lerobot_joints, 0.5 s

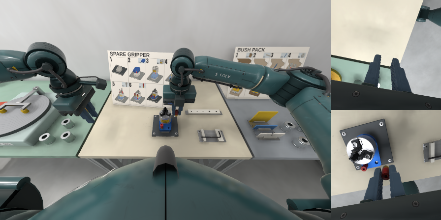R joints 84 24 -82 105 -94 97 -99, 411 -46 992, 0 0 -100, -1 -100 0, 14. L joints 116 67 -111 126 -80 87 -33, 359 270 1022, 0 1 -100, -100 0 0, 20. Torso joints 415. Base. Head 0 48. Camera 108 0 1341, 67 0 -74, 0 -100 0
{"right_j1.pos": 84.3, "right_j2.pos": 24.0, "right_j3.pos": -81.5, "right_j4.pos": 104.8, "right_j5.pos": -93.6, "right_j6.pos": 97.1, "right_j7.pos": -99.4, "right_grip.pos": 12, "left_j1.pos": 115.8, "left_j2.pos": 66.8, "left_j3.pos": -110.9, "left_j4.pos": 125.6, "left_j5.pos": -80.5, "left_j6.pos": 87.5, "left_j7.pos": -33.1, "left_grip.pos": 18, "t1.pos": 414.6, "forward.pos": 0.0, "left.pos": 0.0, "turn_left.pos": 0.0, "pan.pos": 0.1, "tilt.pos": 48.0}

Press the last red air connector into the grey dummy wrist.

{"right_j1.pos": 80.1, "right_j2.pos": 19.2, "right_j3.pos": -85.6, "right_j4.pos": 103.8, "right_j5.pos": -98.8, "right_j6.pos": 93.0, "right_j7.pos": -95.6, "right_grip.pos": 0, "left_j1.pos": 115.8, "left_j2.pos": 66.8, "left_j3.pos": -110.9, "left_j4.pos": 125.6, "left_j5.pos": -80.5, "left_j6.pos": 87.5, "left_j7.pos": -33.2, "left_grip.pos": 18, "t1.pos": 414.6, "forward.pos": 0.0, "left.pos": 0.0, "turn_left.pos": 0.0, "pan.pos": 0.2, "tilt.pos": 48.0}
